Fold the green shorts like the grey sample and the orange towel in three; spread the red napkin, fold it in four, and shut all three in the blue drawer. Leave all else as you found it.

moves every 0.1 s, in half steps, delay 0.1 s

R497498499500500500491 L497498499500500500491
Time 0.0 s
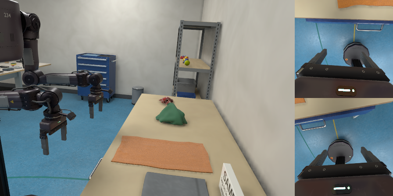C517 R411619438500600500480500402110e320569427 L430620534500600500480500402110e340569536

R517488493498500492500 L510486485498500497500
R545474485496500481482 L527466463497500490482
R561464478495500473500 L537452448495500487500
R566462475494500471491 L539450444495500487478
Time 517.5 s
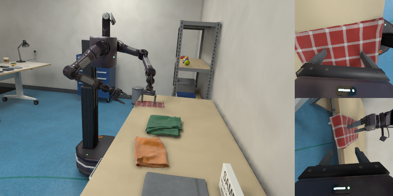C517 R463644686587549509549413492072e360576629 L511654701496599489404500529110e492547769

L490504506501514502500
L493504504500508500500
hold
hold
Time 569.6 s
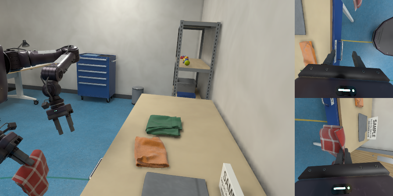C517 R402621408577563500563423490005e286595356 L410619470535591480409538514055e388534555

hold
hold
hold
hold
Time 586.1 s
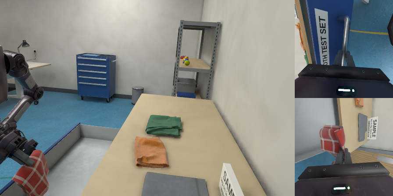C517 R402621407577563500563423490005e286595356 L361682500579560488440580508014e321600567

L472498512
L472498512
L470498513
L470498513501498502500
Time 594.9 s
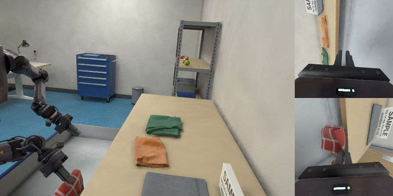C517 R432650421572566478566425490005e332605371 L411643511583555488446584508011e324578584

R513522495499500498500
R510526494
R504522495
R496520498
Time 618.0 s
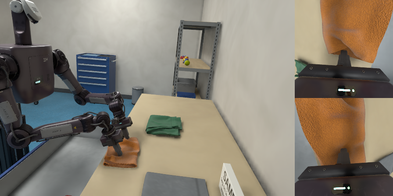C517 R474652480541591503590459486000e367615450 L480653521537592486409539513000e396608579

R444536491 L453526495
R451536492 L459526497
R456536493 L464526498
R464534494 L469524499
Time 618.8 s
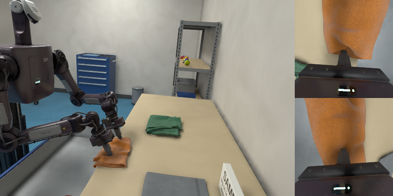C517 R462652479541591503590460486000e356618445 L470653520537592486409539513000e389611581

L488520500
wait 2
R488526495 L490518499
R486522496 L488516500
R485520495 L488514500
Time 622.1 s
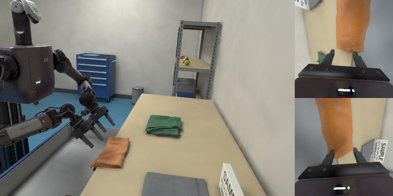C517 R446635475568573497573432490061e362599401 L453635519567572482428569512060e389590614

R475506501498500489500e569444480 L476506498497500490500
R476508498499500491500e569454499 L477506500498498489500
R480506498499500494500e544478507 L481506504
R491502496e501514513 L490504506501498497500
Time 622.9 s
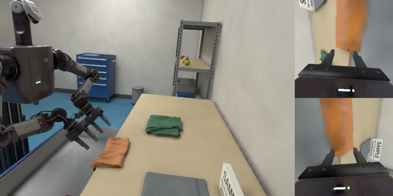C517 R441636474574567497567426491061e374591399 L448636519573566481434575510060e403578614

Re453542523
Re452540526
Re450538529
Re447536531
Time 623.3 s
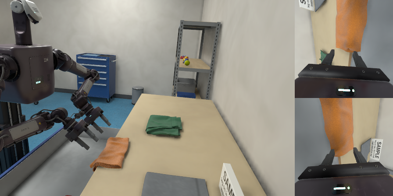C517 R441636474574568497567426491061e364600404 L448636519573566481434575510060e403579614

Re444536535
Re444534540
Re442530543
Re441528549
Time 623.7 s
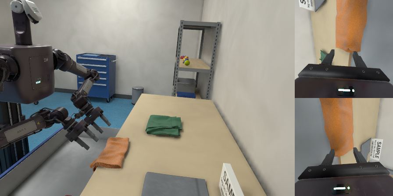C517 R441636474574568496567426491061e352608411 L448636519573566481434575510060e403579614

R496500500501500497511e442522548 L495500499499500498511
R487506498499500494500e453508523 L484506493497500495500
R477512497497500488500e466494497 L475512494498500489500
R473514497499500487500 L473514497499500487500e532528448
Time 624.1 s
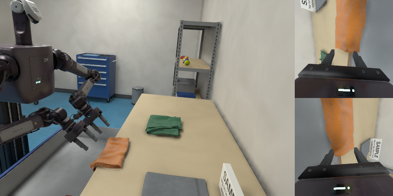C517 R439637474576565496565424492072e339612420 L446637519574564480436577509060e405579611

R473514497499500487500 L470514497499502487500e478558471
R474516499497500483511 L469520499500500484514e438578485
R470526497496500477500 L469528499497498476500e416582487
R472534496496500474504 L473534497495498473505e414570488
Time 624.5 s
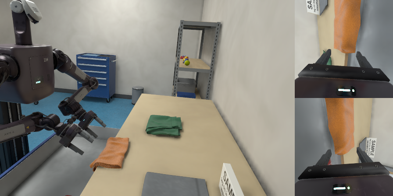C517 R433641473583555495555417493083e333609416 L440641518581555479446584509082e403590604

R484538496497500476500 L483538494497498476500e435550487
R492540495498500480505 L493540492497500479504e453534483
R498542497496498481500 L499540494497500479500e460528484
R506540499497500483504 L506540494497500483505e465524484
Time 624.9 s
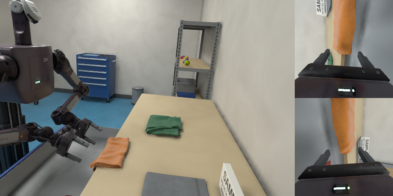C517 R430650472592540494540408495092e330608414 L437650517590538479462592506092e387602601

R523540496 L520540491e471518487
R530534496 L528534493e479512492
R520518498 L519518496e489506497
hold
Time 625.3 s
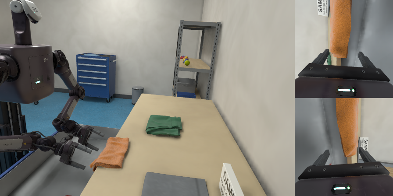C517 R435658472594534493534406496096e332610417 L442658515592533478467594505097e381606598

hold
hold
hold
hold
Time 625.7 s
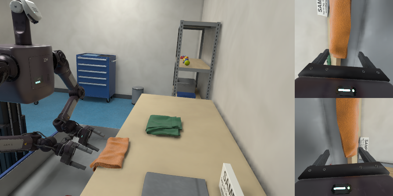C517 R435658472594535493534406496096e333610417 L442658515592533478467594505097e380606598

R501500502
hold
hold
hold
R508496502499498487506 L507496496499500487506e489508490
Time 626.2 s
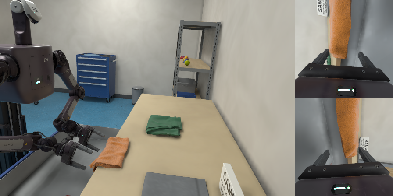C517 R436658472594535493535406496096e333610418 L442658515592534478467594505097e380606598

R519494505499498475512 L517494493497500476512e478518478
R526494505497500472500 L523494491496500474500e476520475
R532492502497500472500 L531494493496500474500e481518472
R540494497498500480500 L540496493498500480500e488514475
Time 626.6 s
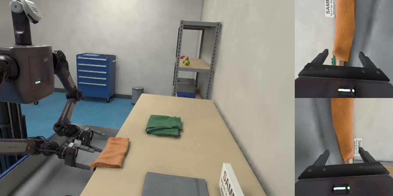C517 R440657473598517494517402498097e335612421 L447657514596517478483598503107e377609594

R552496493498500489500 L549496492498500489500e497510479
R558496492499500491500 L557496490498500492500
R559498491498500492500 L559498491498500492500
R549498492499500494500 L550496494499500491500
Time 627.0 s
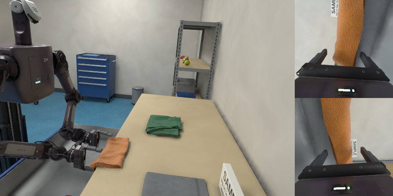C517 R452657471600508494508400499108e342614425 L458657512597508478492600501109e376612589

R534496494499500494492 L533496497500500493492
R515492498500500496500 L514492496
R500490500501500497484 L502490499500500500483
R496488500500500500500 L497488502
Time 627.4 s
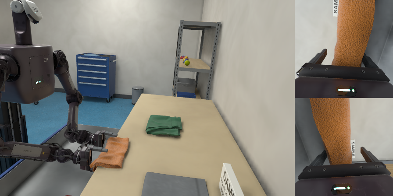C517 R459656470600504494504400499108e347615428 L465656511597504478496600501109e379612585

R494488501500500500487 L494488501500500500482
R489492502500500500500 L489492502
R484496500500500500496 L485496502500500500496
R480496502 L479496503
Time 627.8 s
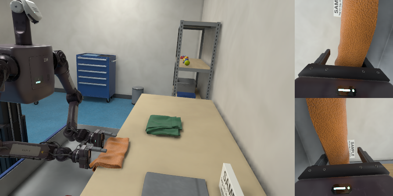C517 R457654471600504494504400499085e346615427 L464654511597504478496600501084e379612587

R477496504500500500496 L474496504499500498496
R473496505 L473496505
R473496505500500500496 L474496504500500500496
R476496503 L477496504
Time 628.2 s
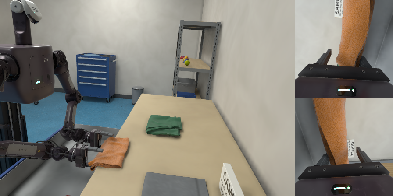C517 R452653471600504494504400499077e343615426 L458653512597504477496600501076e377612588

R480496502500500500490 L480496502500500500490
R489494502500500504500 L488494500500500504500
R496492500501500509490 L496492500502500508490
R497490499501500509500 L498490501501500509500
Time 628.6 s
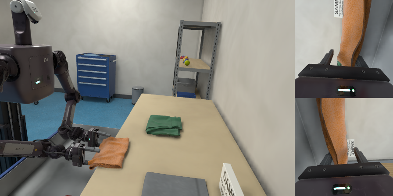C517 R449652472600507494507400499060e340614424 L455652513597507478494600501060e375612590

R497490499502500508500 L500490500501500509500
L500492500
R500496500 L498496501501500502500
hold
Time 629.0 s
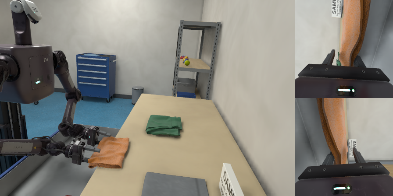C517 R449651472599512494511401498057e340613422 L455651513597512478489599502056e376610593

hold
R498500501498500501500
hold
R497498499501500502488 L497498499499500503488
R497498499501500506500 L498498501500500504500
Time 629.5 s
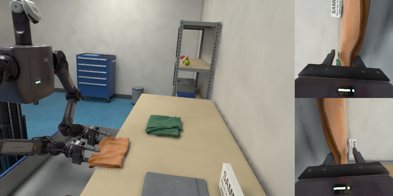C517 R449651472599512494512401499057e340613422 L455651513597512478488599502056e376610593

R497500499501500509476 L498500501501500506476
R499500498501500509500 L500500500501500509500
R499500498500500507465 L500500500501500509465
R497502499500500504500 L498502501
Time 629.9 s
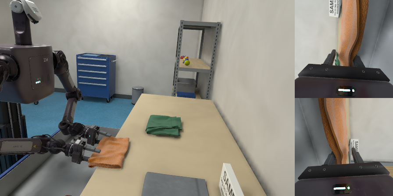C517 R449651472598518494518402498043e339612421 L455651513596517478483599503045e376609594

R498504501502500503483 L498502501499500503490
R498504501 L498504501499500503490
R497502499499500503494 L498504501501500502490
R497502499499500503494 L496504500501500502494
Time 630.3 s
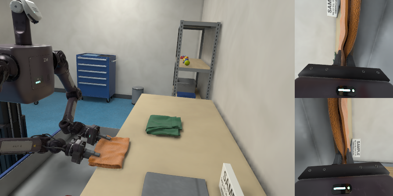C517 R449652472598521494521402497012e339612420 L455652513595520478480598502013e376609595

R497502499 L497502499501500502494
hold
hold
hold
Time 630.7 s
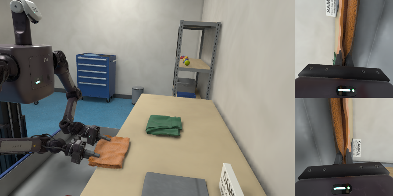C517 R449653471597522494522402497009e339612420 L455653513595521478479598503009e376609595

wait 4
R496482500502500508500 L494482501500500507500
R492466502504502514500 L489466502502500515500e511484526
R488462503503502517500 L488462503503500517500
R487464501503500517500e501492481 L488464503503500517500
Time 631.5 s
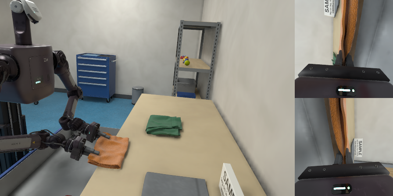C517 R448648472596529493528404496009e338611419 L454648513593528478472596504009e377607597

R485462502504500514500e502492483 L483462503502500515500
R482460501502500511500 L482458501502500511500
R477458500502500511500 L478460502502500511500
R474462499502500511500 L474462499502500511500
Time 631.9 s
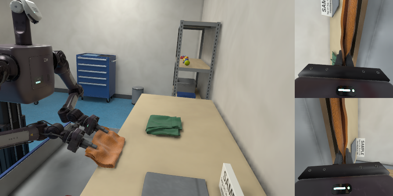C517 R444640472592538494538408494009e338610415 L450639514590538479462592505009e377605601

R474470499502500511500 L471470498502500511500
R471480498502500511500 L471480498502500511500
R469490495502500511500 L470490497502500511500
R466498494502500511500 L465496492501500509500e477512488
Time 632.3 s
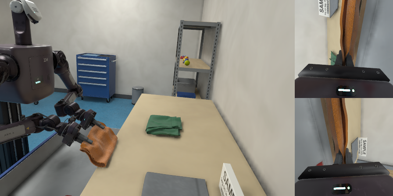C517 R438634472589546495546411493009e335609414 L444634513586546479454589507009e375605602

R463500492501500509500 L462500490501500509500e461518481
R459500489501500509500 L461502488502500511500e451520476
R462500487502500511500 L462500487502500511500e448520470
R465502484502502511500 L464502486502500511500e448518468
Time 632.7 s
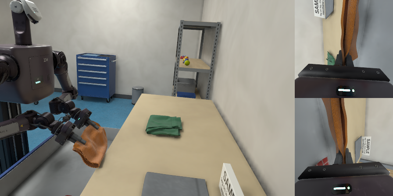C517 R430634470585552496552415492009e331606411 L436634511582553479448585507009e368609598

R467506483503502512500 L467506483503500512500e448518463
R469510483503500512500 L470510481503500512500e448514459
R472518480501500513500 L472516480503500512500e448512459
R471524478501500513500 L471524478503500512500e448510459
